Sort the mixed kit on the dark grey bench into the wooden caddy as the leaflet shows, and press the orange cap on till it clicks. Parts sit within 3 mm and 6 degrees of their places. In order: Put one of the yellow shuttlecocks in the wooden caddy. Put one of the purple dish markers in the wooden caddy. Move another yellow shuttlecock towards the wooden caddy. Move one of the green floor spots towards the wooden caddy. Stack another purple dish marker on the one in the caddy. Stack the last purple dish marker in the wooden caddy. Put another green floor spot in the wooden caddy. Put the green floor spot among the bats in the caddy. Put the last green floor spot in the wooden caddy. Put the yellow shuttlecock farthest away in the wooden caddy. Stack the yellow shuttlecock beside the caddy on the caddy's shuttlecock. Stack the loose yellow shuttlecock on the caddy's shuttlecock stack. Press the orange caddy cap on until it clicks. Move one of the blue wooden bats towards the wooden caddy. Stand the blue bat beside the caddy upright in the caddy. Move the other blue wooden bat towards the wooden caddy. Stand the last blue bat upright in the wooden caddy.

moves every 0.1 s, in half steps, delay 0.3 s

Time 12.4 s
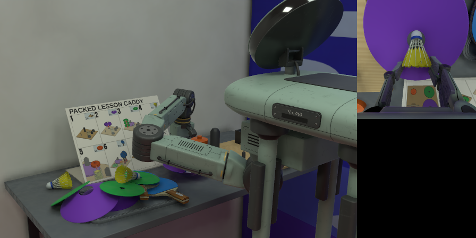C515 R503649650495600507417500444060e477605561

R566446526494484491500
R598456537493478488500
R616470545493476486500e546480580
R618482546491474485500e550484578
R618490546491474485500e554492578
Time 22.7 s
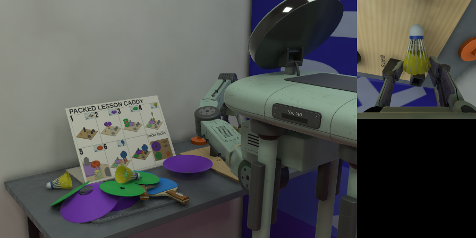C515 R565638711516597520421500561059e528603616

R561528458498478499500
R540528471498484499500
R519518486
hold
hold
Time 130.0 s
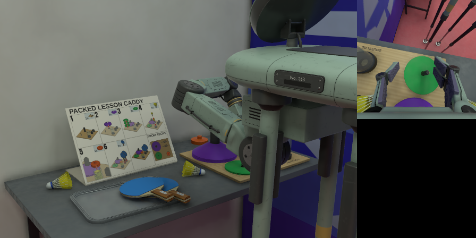C515 R572630651536580451430488429084e508576601

R379504462510480518500e441492414
R379504462510480518500e442504412
R381502463510480518500
R377504461511478519500
R377504461511478519500e465500411
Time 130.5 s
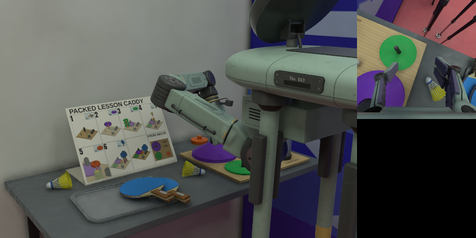C515 R542629642530589465446485417085e491569579

R379504462511480517500e467516414
R379504462512480515500
R379504462514478516500
R377502461514476516500
R381502463513478513500
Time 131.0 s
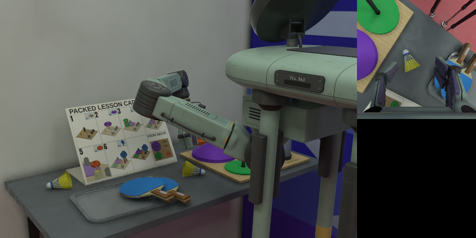C515 R510630632521596480466488407085e480571556

R376504463513478513500
R379504462516478513500
R379502462516476513500
R377502461517476511500e502506442
R379502462517478511500
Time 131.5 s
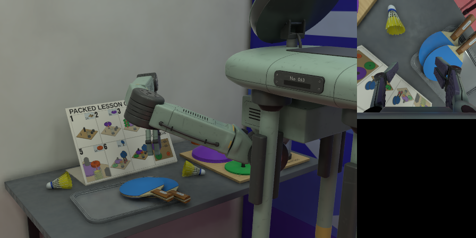C515 R477630622511599495487497401085e477572534

R379504462517478511500
R378504464518476509500
R378504464518476509500
R379502462518478509500
R384502463519478508500
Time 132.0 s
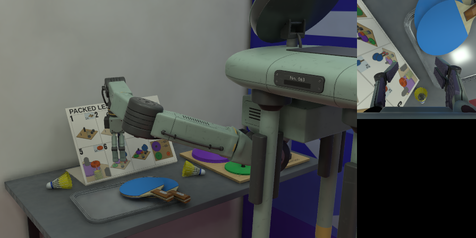C515 R441631611500599514510514401085e476576518

R389502466519478508500
R414504475513484506500
R437502483508488505500
R468500494505494503500
hold
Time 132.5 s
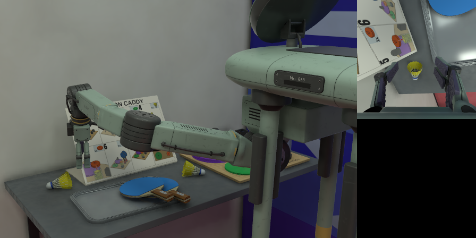C515 R413632602491596528527529408085e475582515

hold
hold
hold
R499522509501500503500
R496544517501502503500
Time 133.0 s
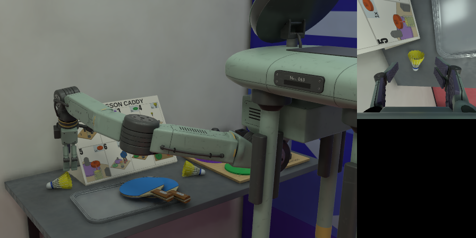C515 R405632599487594531531533411085e475584516

R495560523499504504500
R494562524499504504500
R496552521
R495540516499500502500
R495530511499500502500
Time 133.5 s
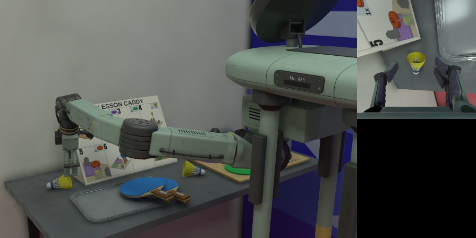C515 R404640602486594531529534410085e474588517

R496530509
R497528508
R497526508
R497516505
hold
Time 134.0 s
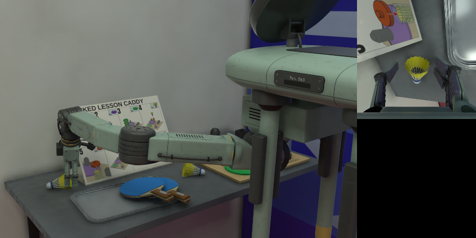C515 R403651606485594531527534410085e473593520

hold
R500498500500500500472
hold
hold
hold
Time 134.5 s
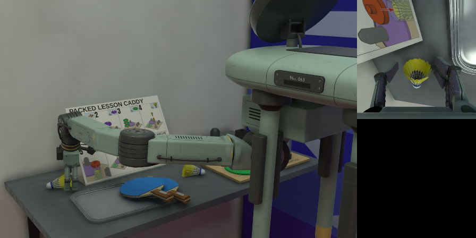C515 R403654607485594530527534410084e472595521

hold
hold
hold
hold
hold
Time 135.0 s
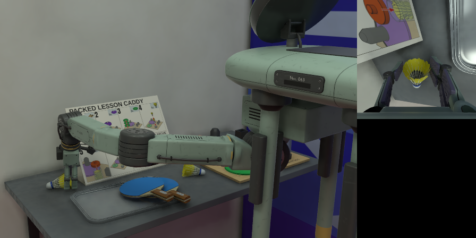C515 R402654607485594530527534410062e472595522

hold
R500476500
R503450499
R516434494
R533432486501502496500
R562436474500502493500
R591444463500502488500
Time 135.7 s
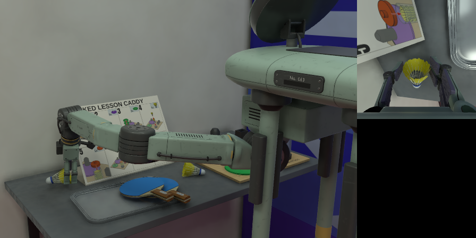C515 R404645607485594531527534410062e473591520

R608448455500504488500
R610450455500506486500e534462426
R613450461499506483500
R615448474500504481500
R617448493499504480500
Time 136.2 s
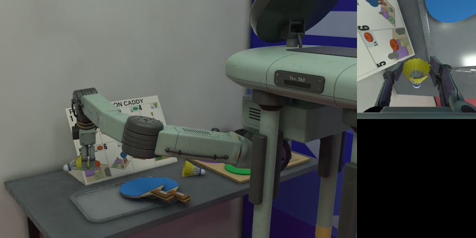C515 R424632599491595531528533410062e478583506

R618446512500506478500
R612448532501508477500
R609448549499508476500
R604450563500508474500e487478546
R600452570500508474500e486478555
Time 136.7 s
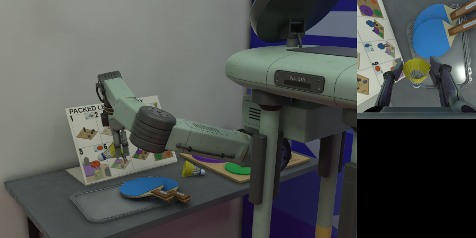C515 R457616597509594531529528408062e485574495

R601450573502506475500e482486560
R599450571501506477500e473512568
R599450571501506477500e472516572
R599452571502508475500e481504573
R602454571502508475500
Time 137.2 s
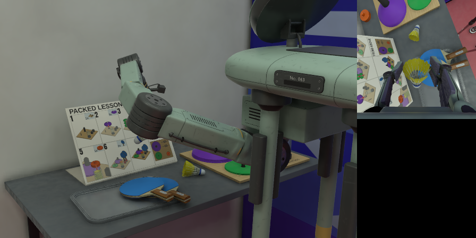C515 R484603614531590530528521406062e481570510

R603460569501506477500
R604468568501506477500
R608472565502506475500e496502572
R608480561500506474500e499506568
R614488560500506474500e499512571
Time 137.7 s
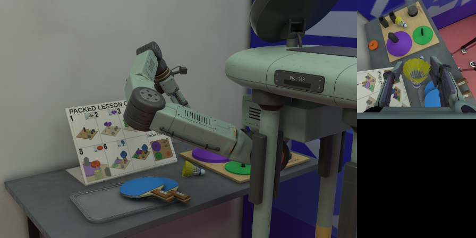C515 R511592633551581527526515405062e477570530

R617496559502508475500e500520574
R613500557502506475500e503522573
R616502556500506474500e508524576
R614502555502506475500
R616502556502506475500
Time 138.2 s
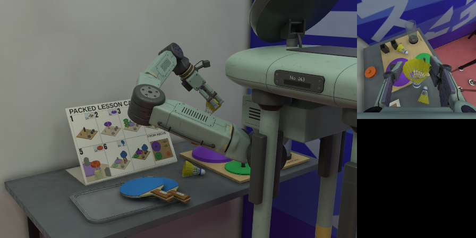C515 R538589647568569523523510403062e478571546

R613500554501506477500
R617502555500506474500e527532587
R614506555502506475500
R617508555502506475500
R616514549501506477500
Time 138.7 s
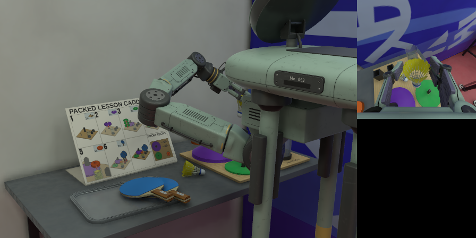C515 R572589663584551517518504402062e483580573

R615518546501506477500
R610520540501504477500
R585516531499502483500e541538551
R558512521500502488500e532522535
R527508510
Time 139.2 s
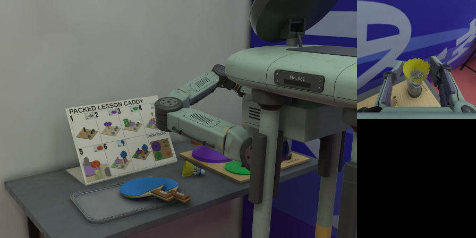C515 R600592674594533511512501401062e493590591

R507504504
hold
hold
hold
R499520502
